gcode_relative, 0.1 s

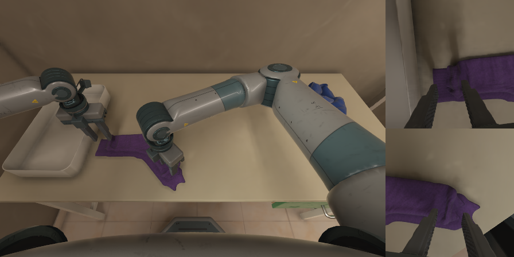R 356 86 862, 0 0 -100, -72 -69 0, 45. L 474 357 864, 0 0 -100, 8 -100 0, 43. Base. Head 0 55. Camera 127 2 1422, 57 0 -82, 0 -100 0

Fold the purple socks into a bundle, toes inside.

T1 G91 G1 X9.3 Y7.6 Z5.0 A0.0 B0.0 C2.0 S48.0
T2 G91 G1 X5.1 Y7.1 Z11.4 A0.0 B0.0 C-0.4 S46.1
